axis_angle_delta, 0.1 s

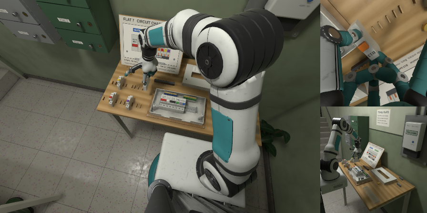R 470 385 144, 0 12 -99, 100 0 0, 29, tips 0 -46 147, 111 -36 130, 6 9 148, -6 9 148, 20 7 93. Base. Camera 3 203 760, 43 10 -90, 23 -97 0

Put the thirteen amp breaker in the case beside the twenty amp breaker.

position: -1.2 -5.1 1.0; rotation: -0.79 0.61 -0.04 0.4; gripper: 1.4; thumb: 0.0 2.4 -0.8; index: 0.0 0.0 0.0; middle: -1.3 -1.5 -1.2; ring: 1.4 -1.5 -1.2; little: 0.0 0.0 0.0
base: 0.0 0.0 0.0
